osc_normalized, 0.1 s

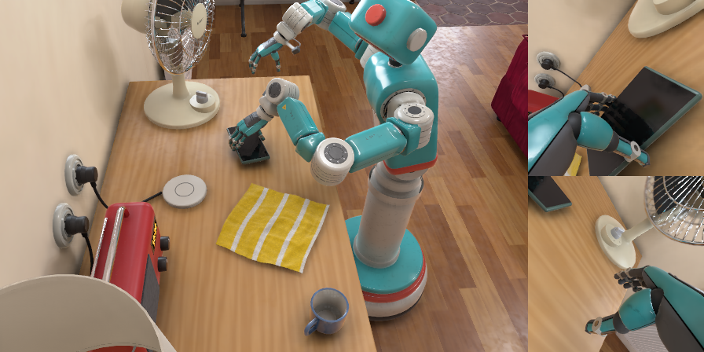R 391 -160 829, 3 0 -100, 100 8 3, 60, tips 10 -4 82, 14 66 83, 3 65 82, -8 66 80, -18 66 69. L 453 75 773, 4 -5 -100, -97 -24 -3, 63, tips 10 11 80, 14 -69 82, 3 -69 82, -8 -69 80, -19 -65 69. Camera 466 927 1507, -5 -70 -71, -100 6 0

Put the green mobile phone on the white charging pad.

[0.000, 0.000, 0.000, 0.000, 0.000, 0.000, -0.87, 0.000, 0.000, 0.000, 0.000, 0.000, 0.000, 0.000, 0.000, 0.000, 0.000, 0.000, 0.000, 0.000, 0.000, 0.000, 0.063, 0.096, 0.008, 0.006, -0.003, 0.000, -0.74, 0.000, 0.000, 0.000, 0.000, 0.000, 0.000, 0.000, 0.000, 0.000, 0.000, 0.000, 0.000, 0.000, 0.000, 0.000]
